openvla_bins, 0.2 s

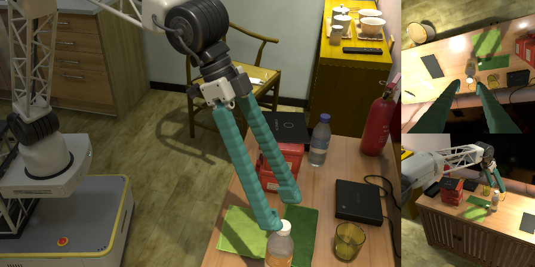R 169 156 742, 43 87 26, 61 -49 63, 65. Camera 843, -4 -81 -59

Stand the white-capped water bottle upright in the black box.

131 139 137 128 128 128 87
